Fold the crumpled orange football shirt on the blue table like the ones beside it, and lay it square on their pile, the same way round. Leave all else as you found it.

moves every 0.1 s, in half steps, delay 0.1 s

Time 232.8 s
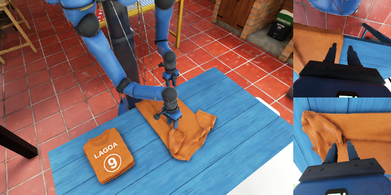C552 R522711362510598485432518571032e453678414 L526715438507599489585500552036e513680521

R501530497505500504500
R502518499504500502500
hold
hold
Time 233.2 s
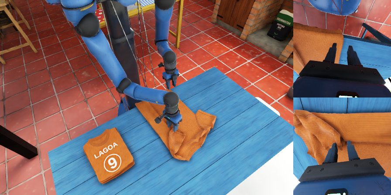C552 R522716362507599488431514572032e454678413 L526715438507599489585500552036e513680521

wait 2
R500498500500500500492
hold
R500500500
hold
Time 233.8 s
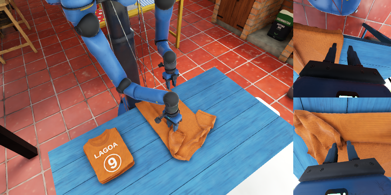C552 R522716362507599488432514572024e454678413 L526715438507599489585500552036e513680521

R500500500500500500492
hold
R500498500500500500492
hold
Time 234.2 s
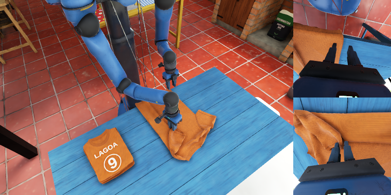C552 R522716362507599488432514572010e454678413 L526715438507599489585500552036e513680521

R500500500500500500503
hold
R500500500500500500495
hold
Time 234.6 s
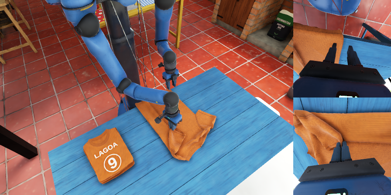C552 R522716362507599488432514572009e454678413 L526715438507599489585500552036e513680521

hold
hold
hold
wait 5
R498500501500502500500
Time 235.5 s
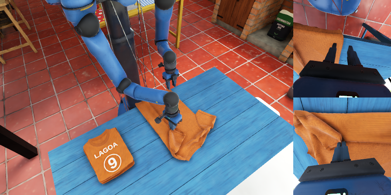C552 R522716362507599488432514572003e454678413 L526715438507599489585500552036e513680521

R499500503498508497500
R502500506495512493500
R502500511494514492500
R500502514494516492500
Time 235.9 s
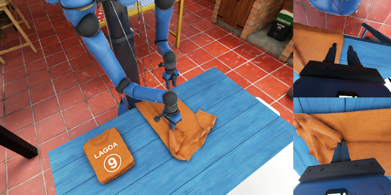C552 R522716363510598485437517576003e453679414 L526715438507599489585500552036e513680521

R501504516494516492500
R502504513494514492500
R502504511495512493500
R504506509495512493500
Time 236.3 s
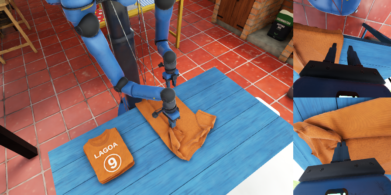C552 R523717366514597480447524581003e449681418 L526715438507599489585500552036e513680520

R503506508495512493500
R502506506495512493500
R502508506497510495500
R503508508495510493500
